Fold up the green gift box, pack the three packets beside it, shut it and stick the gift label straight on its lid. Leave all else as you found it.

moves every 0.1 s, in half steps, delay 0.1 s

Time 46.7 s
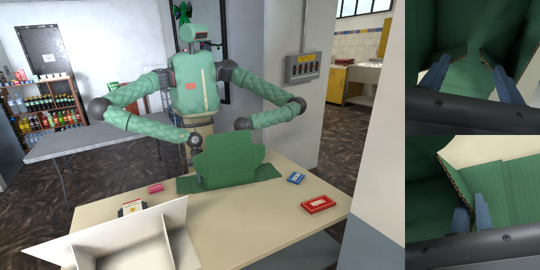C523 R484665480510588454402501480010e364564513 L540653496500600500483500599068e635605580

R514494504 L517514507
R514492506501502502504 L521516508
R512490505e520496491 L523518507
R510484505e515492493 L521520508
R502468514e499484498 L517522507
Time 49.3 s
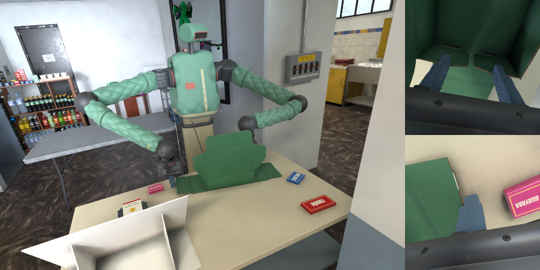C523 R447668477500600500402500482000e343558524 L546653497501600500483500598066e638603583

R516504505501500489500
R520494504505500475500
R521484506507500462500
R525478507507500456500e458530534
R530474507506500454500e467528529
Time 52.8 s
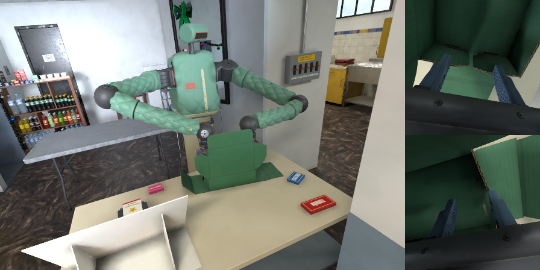C523 R495655484502598478401498484049e380548507 L548653498500600501483500599066e639603584

R496564493476498491500
R501502496500500500500e504504499 L501502496e496510501
R501502496509500501500 L501502496e497502497
hold
hold
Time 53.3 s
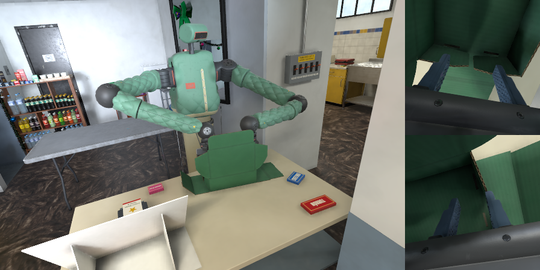C523 R495656482500593464401495485041e382548506 L548653496500600501483499599066e638603584

hold
hold
R496506508503500497503
hold
R495502504503500497514
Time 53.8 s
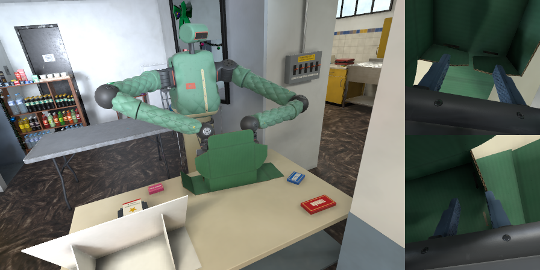C523 R495656482502593464401496485040e381548506 L548653497500600501483499599068e639603584

R480492504508494493500
R468484504513490489500
R468498504512492492500
R477522507508498498494
R489548506505500503500e511528494
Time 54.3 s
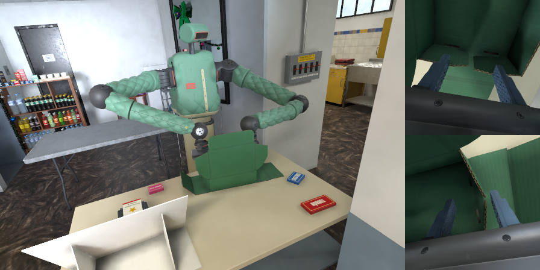C523 R489656483508596472402503479054e371549510 L548652497500600501483499598068e639603584

R499560503504500501468e522536491 Le492506494
R503540503
R499516504500500500478
hold
hold
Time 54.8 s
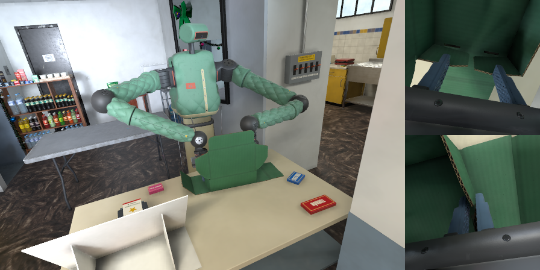C523 R489666483508596474402502480005e373554509 L548652497500600500483500599068e639603584

R499498503500500500497
hold
hold
hold
R499498503501498496503 L499500503
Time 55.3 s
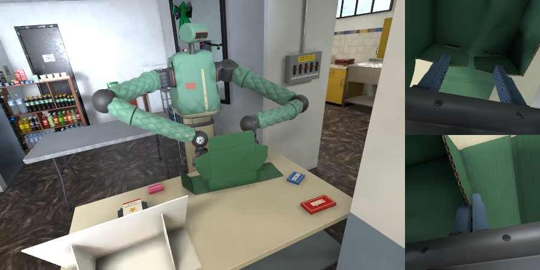C523 R489666483506596474402500480003e374554508 L548652497500600500483500599068e639603584

L499496503
L506496505
L512498505
L510504505
R499498503502500499522 L504508505
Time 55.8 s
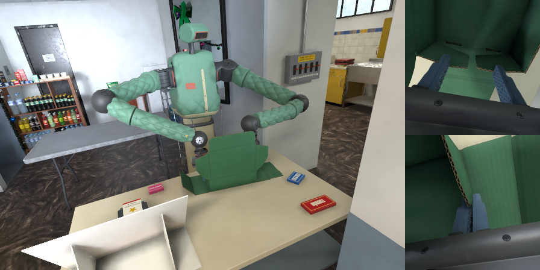C523 R489666483507596474402502480004e373554509 L550652497500600500483500599068e640602585

L499508504
L499508503
hold
R499496503 L499508503502500499504
R496476508 L495506504
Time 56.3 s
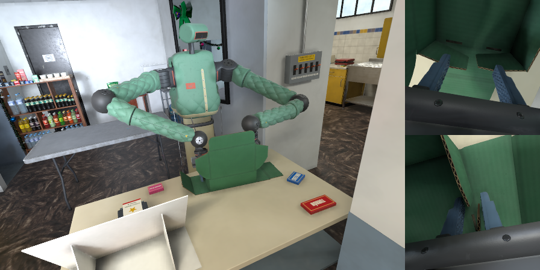C523 R489666483507597475402502480026e373554509 L550652497500600500483500599068e640602586

R491450511 L492506501502500499506
R481426512505498494503e466466513 L487506500e488508487
R468416512511498488504e443460524 L484508501
R446432496525496480500e410484541 L481510500
R427458481537494470500e392516555 L483512499e486512488
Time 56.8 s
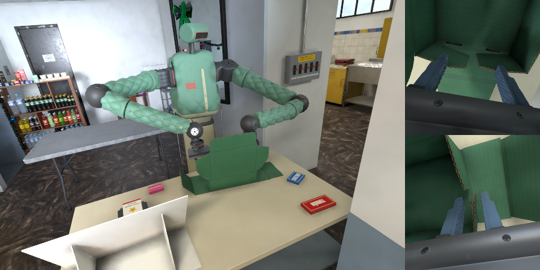C523 R485651486511597478402507479030e364546512 L548652497501600501483500598074e639602584

R416478472540494460500e386542563 L487516500e487514492
R415494470536494455505e397562566 L494520500501500502500
R423518474527496454500e412582566 L499524503
R430534476518498450500e424592566 L503526503
R446536481510500459500e447576552 L503526503
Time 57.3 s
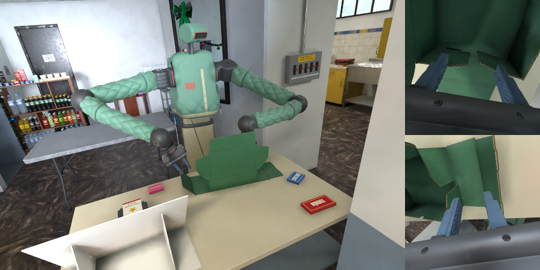C523 R462648478550586512416551482035e330561534 L546652496501600500482500598072e638603583

R463528489506502473500
R486512496502502487500
R497502499 L506526505
hold
R501498502500500500500
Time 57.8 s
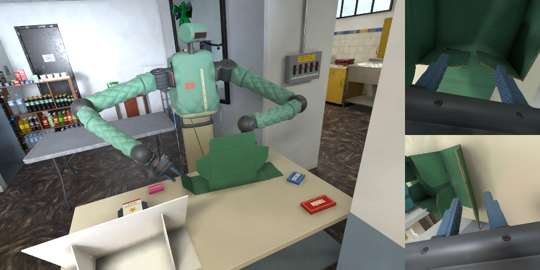C523 R455653476564575514426566485035e325568539 L545652496501600500482500598072e638603583

hold
R505500503
R521510502499498503500 L506526505
R536522501497496503493 L508526506
R539530504 L512526505
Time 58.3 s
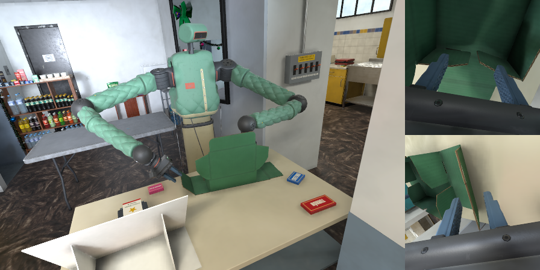C523 R457654476564576514426565485035e326569538 L546652496500600500483500598072e638603583

R534530508498500501465 L513526507
R519518507
hold
R503504501501500502500
R503502503499500504500e513494488
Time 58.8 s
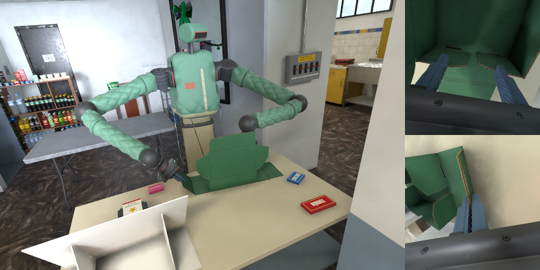C523 R463660477564576514426565483002e331572535 L547652497500600499483501599072e638603584

R509490503498500515500
R516474505494500529500
R526456509492498540500
R537444509490498547500e575412439
R550438513489498552500e602406430 Le491516499
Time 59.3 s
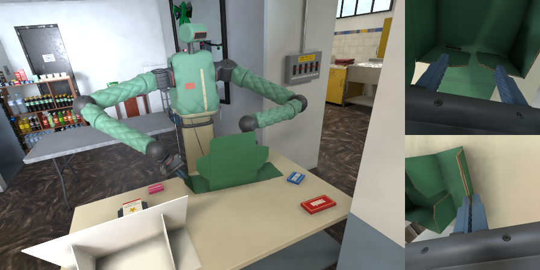C523 R466654477542590509412543480002e342554525 L547652497500600500483500598072e639603584

R559440515490500554500e626412427
R569448518489500552500e642420432
R575458518489498552500
R575472518489500552500
R575480518489500545500
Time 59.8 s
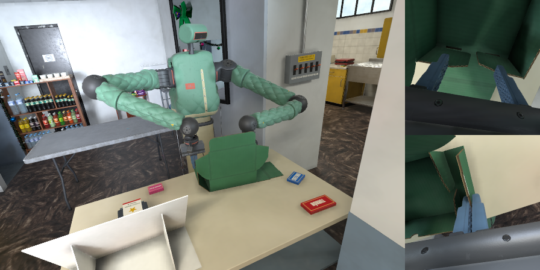C523 R480642480496600499403496478002e371535511 L547652497500600500483500598072e638604583

R562492516491498537500
R546500513493498525500e612490482
R523502507495500512500e564498490
R501502504499500498500e516504497
R465504494504500478500e435508508
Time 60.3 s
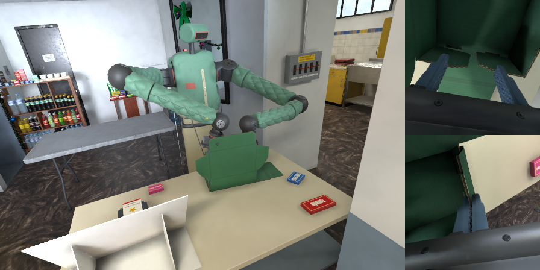C523 R494639483464593492409464480002e404527504 L547652497500600499483501599072e638603583

R436506489508500458500e366520521
R424516486510500451500e344542530
R426528486511500455520
R446528490507500468500
R476516497
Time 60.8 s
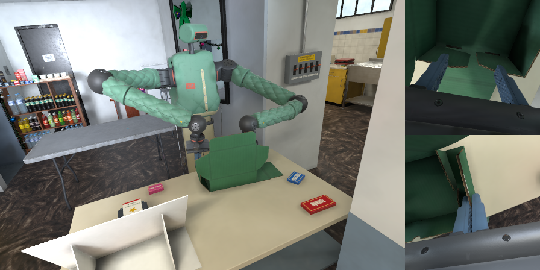C523 R478643480498600499402498478002e368535512 L547652497501600500482500598072e639604584

R498482501502500499500
R503444501e497474505
R480446498501500491500
R448478489504500473500
R437512486510500459500
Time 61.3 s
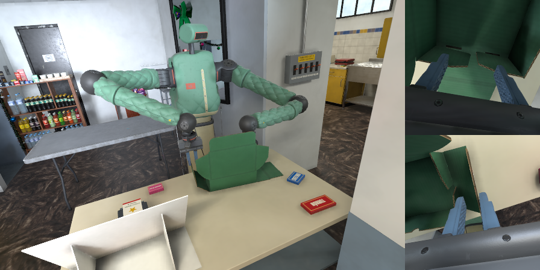C523 R473636479505600501403505478022e356534518 L547652497500600499483501598072e638604583

R443528486512500452500
R463538491512500450500e422586546
R481544493512500446500e434592544 Le491510499
R497548497510500446500
R504556499511500448500e472608530
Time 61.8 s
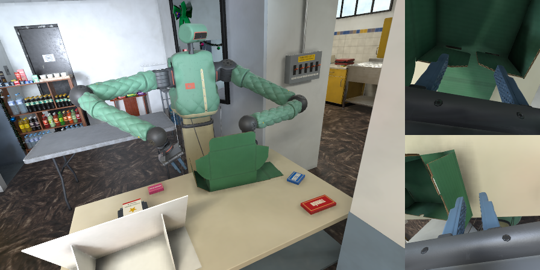C523 R463645476550586512416551481022e333557531 L547652497501600500482500598072e638603584

R508554499510502457500e486590521
R510544499507502468500e499570511
R511524501503500482500e504548505
R507508502500500494500e506528500
Re509514495
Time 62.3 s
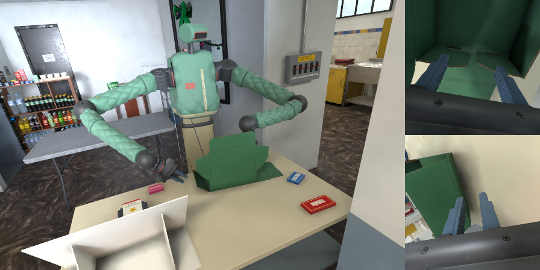C523 R464656475572567517434574485022e330571535 L547652497501600500482500598072e639603584

hold
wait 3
R501500504
hold
hold
R505498503501500497506
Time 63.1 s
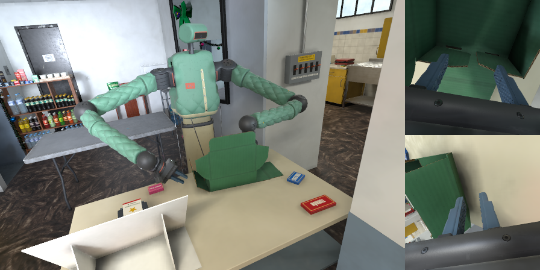C523 R464657475572567516435574485022e330572536 L547652497501600500482500598072e638603584

R523506505501500491500
R541514510502502487508
R550508512503502484500e525538488
R547494510504500486507
R541482510503500489500
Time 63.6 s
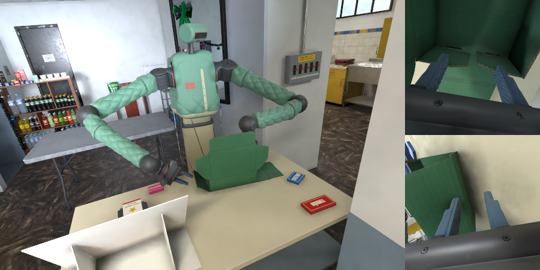C523 R471659477578560517442580487036e333578535 L547652497501600500482500598072e638603584

R539476511501500491504
R539472511499500498500
R541470510498500507500
R545472511496500520500e544440453
R547478510494500533500e560414439
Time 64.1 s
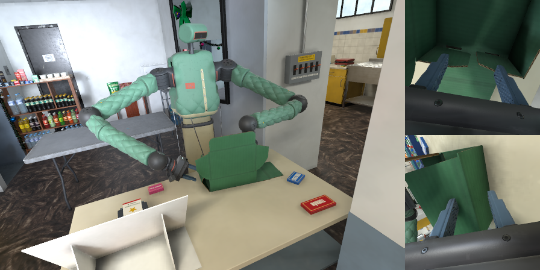C523 R482653479580557518445582488047e337578532 L547652497501600500482500598072e638603584

R546488513489500545500e576416436
R544498513488500554505e586434439
R537504509487500559500e600432439
R527508506487500559509e617422438 Le493512498
R518508505488500556500e622422447
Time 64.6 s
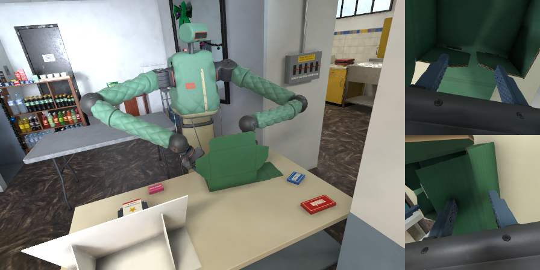C523 R494651482545589510413546481056e362551513 L547652497501600500482500598072e638603584

R509508503487500552500 Le492510496
R504510501482500548500
R502512499475502541500
R499524498472502524500
R498532494470500505491
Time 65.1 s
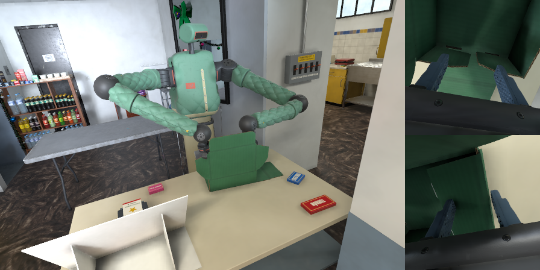C523 R496654482506600495402505479056e385536506 L547652497500600499483501598072e639603583

R494538494469500495500
R492536494468500493485e489546497
R492534494471500494500
R494532495475500493490
R494520495477500495500
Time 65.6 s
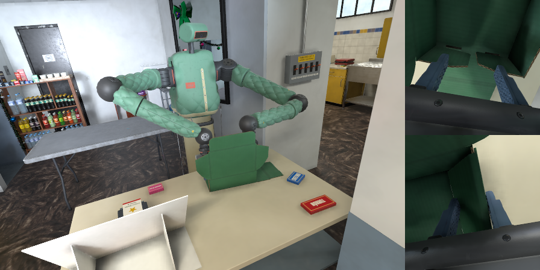C523 R495663479508593464402500479035e386543505 L547652497501600500483500598072e638602584

R493508498482500495490
R491504499489500497500
R491506499496500499490
R489506499500500500490
R487506500501502502490e494524502
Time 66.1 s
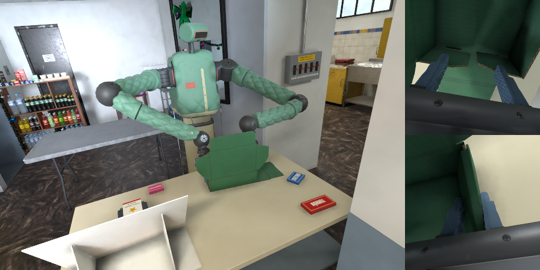C523 R494664479512588454402501478025e383546506 L547652497500600500483500598072e638602584

R485508498499502504490
R485508498500500506490
R485508498500500506490
R487508498500502506490
R487508500502502506490
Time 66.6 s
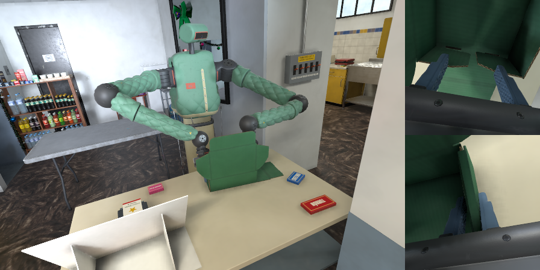C523 R493664478513588454403503478020e380547507 L547652497500600500483500598072e639603583

R489510499501500504491
R489510499500500506491
hold
hold
hold
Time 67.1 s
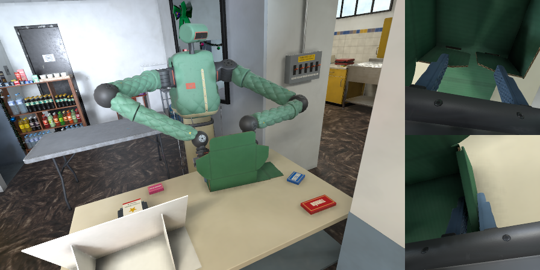C523 R493664478513588454402502478016e380547507 L547652497500600500483500598072e638603583

hold
R489504499499502504507
R489498499
R491494499
R492492501501500504490
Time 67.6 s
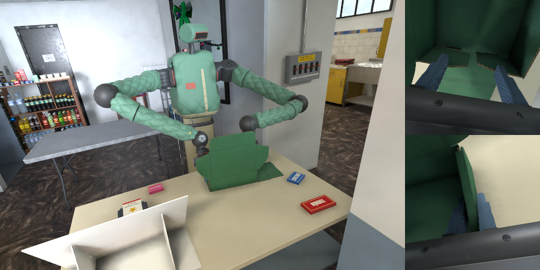C523 R492664478512588454402502478016e379548507 L547652497500600500483500598072e639603583

hold
R492496501
hold
R496496501501500502497
R498496501
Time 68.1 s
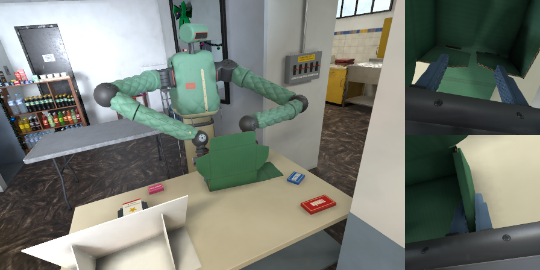C523 R491663478510588454402500479009e380546507 L547652497501600500483500598072e639603583

hold
hold
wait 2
R500512500
R501526502
R501530502e513526496
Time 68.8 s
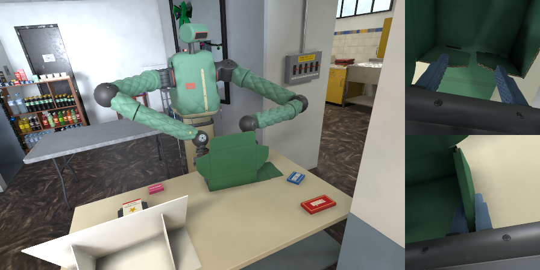C523 R491664478510588454402500479009e380547507 L547652497500600500483500598072e639603583

R501534502e515524495
R501536502e513528496
R501538502e511528494
R501534502
R501534502
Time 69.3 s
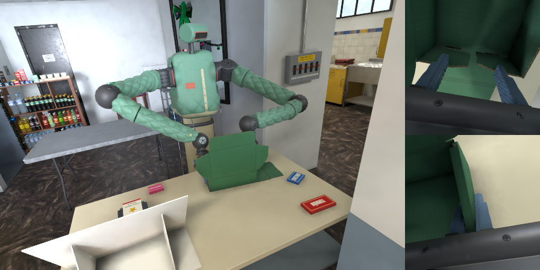C523 R491667478510588454402500478010e381549506 L547652497500600500483500598072e638603583

R503534501
R502536499497500499510
R502536499495500497504
hold
hold
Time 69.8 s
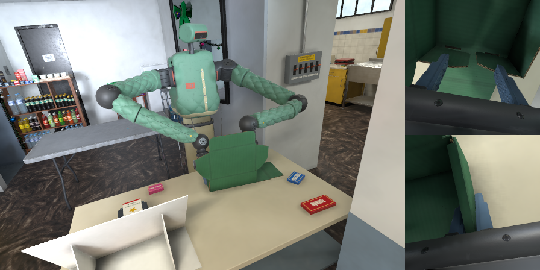C523 R492668478510590457402500478014e381550506 L547652497500600500483500598072e638603583

R499530498 L501520504
R499526498 L503496510503496501500
R499518498 L509470516502484499485
R501512497 L530458522500456500500
R501508497 L553462527498428501467
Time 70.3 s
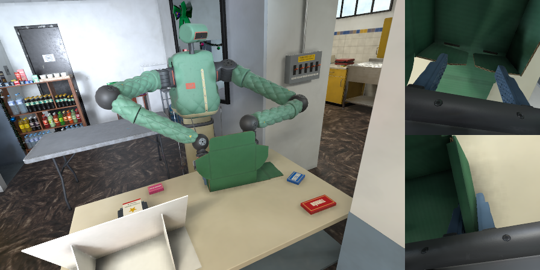C523 R492668479510590457402501478014e381550506 L548650498501600501477499597074e639602584

R498508501 L567478531498414501500
L567488527498412501484
L571498519500412500500
L576506514500412500485
L582514508500414500500e523500545
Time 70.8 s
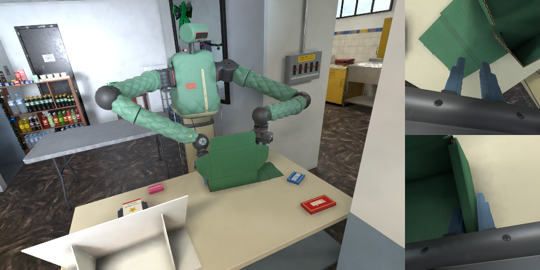C523 R492668478510589456402501478014e380550506 L569646505500600500411500546014e651602603

L587524502500416500491e520500542
L582550501499424498500e510514539
L566574502499440498500e504522532
L539574503500468500500
L514560504
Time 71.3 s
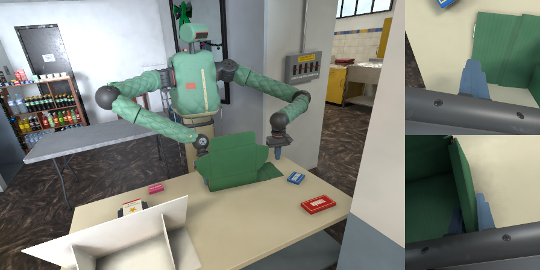C523 R492668478510589456402500478014e380550506 L588657505500600500402500483000e655603613

L499532503
hold
L498498501
hold
hold
hold
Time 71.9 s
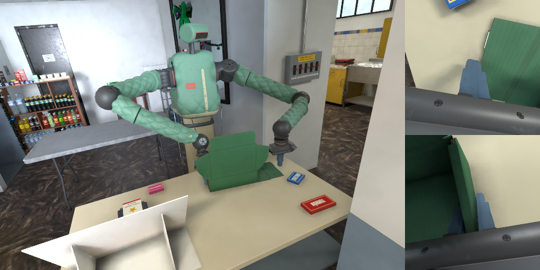C523 R492668478510589456402500478014e380550506 L591665506500600500402500479000e654606615

hold
L496498499
hold
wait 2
L501512497
L503524495
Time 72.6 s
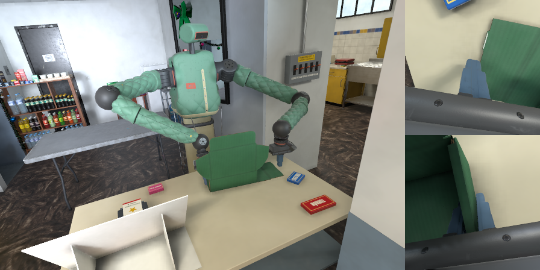C523 R492668478510589456402500478014e380550506 L590666505500600500402500479000e654606615

L499524496502502499500
L496516499
L489508499
L483504499
L483496499499500503500
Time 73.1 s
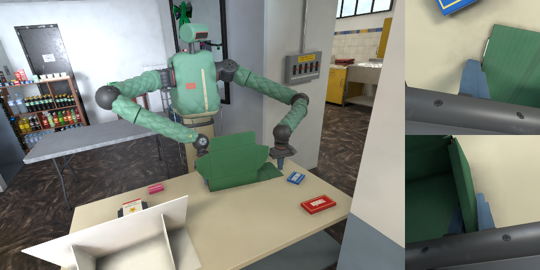C523 R492668478510589456402500478014e380550506 L590670504500600500402500479000e652608613

L487486500
R499510503 L487472500499500504500
L481460500498500507500
L472454498497500509500
L465452496497502511500
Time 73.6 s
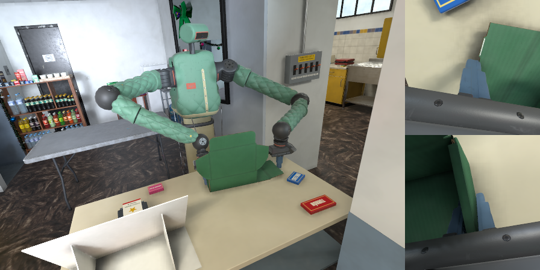C523 R492668478510589456402501478014e380550507 L588666504498600500402498479000e653607613

L458458494497502516500
L451462490496500522500
L444472490495500525500
L443482491495502523500e488516489
L445490492495502518500e484516484
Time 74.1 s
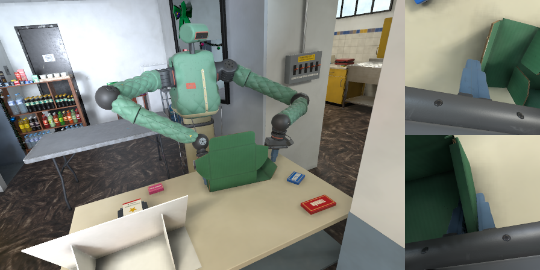C523 R492668478510589456402500478014e380550507 L577655501481598496404481479000e652608612

L454494494497500516500
L494492502496500522500
L532486509493500532518
L550480513491500538500
L548480514490500543531
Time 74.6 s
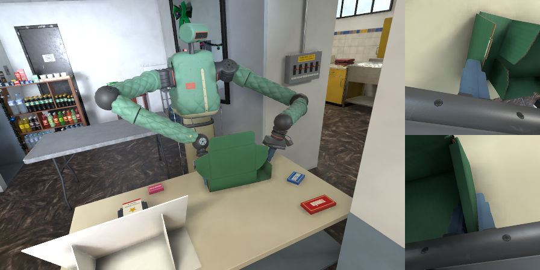C523 R492668478510589456402500478014e380550506 L574653501463593492409462481000e653609617

L543494510491500545500
L534508508490500543505
L525514505492500534500
L514512504495500523500
L505508503498500513500
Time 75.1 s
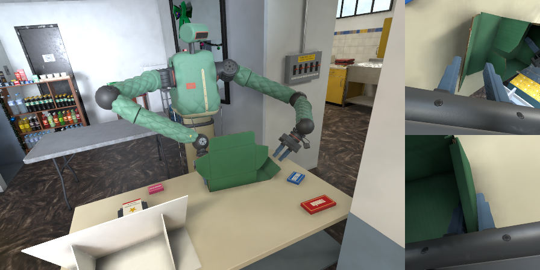C523 R492668478510589456402500478014e380550507 L586653503430570485432428486036e657611634

hold
hold
hold
L484518501498498507497
L466536500496496514492
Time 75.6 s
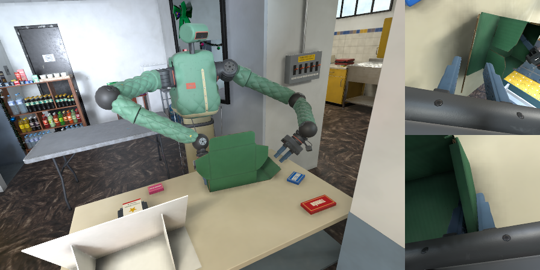C523 R492668478510589456402500478014e380550506 L586654503427567485434426486036e657612635

L460540498497496511500
L463528495499498503472
L476516497
hold
hold
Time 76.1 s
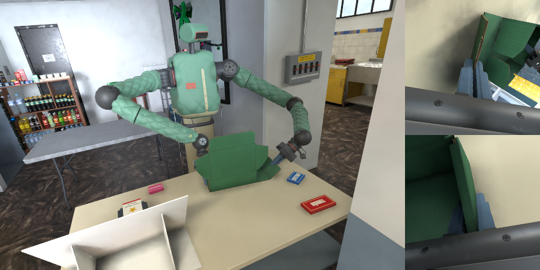C523 R492668478510589456402500478014e380550506 L578662502423562482440421486002e652619634

L494496502501500497500
L490484501504500486500
L483470499506500473500
L473452496510500459500
L463440495513502448500
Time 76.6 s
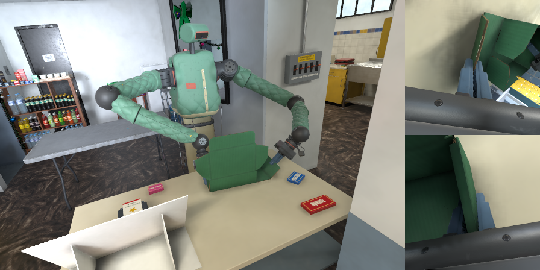C523 R492668478510589456402500478014e380550507 L577659502435574485428433483002e655613628

L447434492515502441500
L436436489516500436500
L424446486516500436500
L417456482516500436500e423484342
L415470483512500439500e412484347
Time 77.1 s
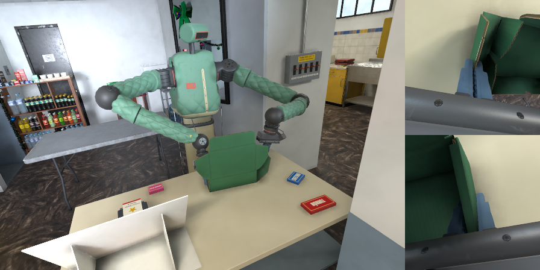C523 R492668478510589455402500478014e380550507 L565644499484599497404484478003e648606602

L419484484512500444500e407488364
L433498486509500455500e419478389
L446506490506500467500e439462412
L469508495503500482500e465472450
L494508500498500501500
